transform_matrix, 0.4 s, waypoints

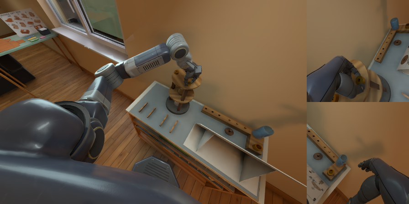R 392 -572 300, 0 0 -100, 100 0 0, 96, tips 15 -12 123, 21 106 124, 4 106 125, -13 107 122, -28 104 102. L 547 6 329, 0 0 -100, -74 67 0, 11, tips 15 -28 124, 15 -63 126, 7 -45 63, -10 -43 56, -22 -42 51. Base. Head 23 55. Camera 100 26 723, 53 23 -82, 39 -92 0
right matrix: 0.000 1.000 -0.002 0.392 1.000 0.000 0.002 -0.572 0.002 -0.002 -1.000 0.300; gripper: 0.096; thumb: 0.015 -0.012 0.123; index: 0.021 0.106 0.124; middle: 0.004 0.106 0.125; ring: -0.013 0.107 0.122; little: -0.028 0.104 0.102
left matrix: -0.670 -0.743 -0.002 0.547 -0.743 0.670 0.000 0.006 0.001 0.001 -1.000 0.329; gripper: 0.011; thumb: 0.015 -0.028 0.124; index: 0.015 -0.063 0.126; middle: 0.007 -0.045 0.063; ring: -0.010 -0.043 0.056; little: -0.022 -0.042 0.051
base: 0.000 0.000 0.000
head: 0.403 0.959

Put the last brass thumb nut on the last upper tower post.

right matrix: 0.000 1.000 -0.001 0.392 1.000 0.000 0.001 -0.572 0.001 -0.001 -1.000 0.301
left matrix: -0.676 -0.737 -0.001 0.546 -0.737 0.676 0.001 0.007 0.000 0.001 -1.000 0.326; gripper: 0.000; index: 0.016 -0.063 0.125; middle: 0.007 -0.044 0.064; ring: -0.010 -0.042 0.057; little: -0.021 -0.042 0.051
head: 0.394 0.961
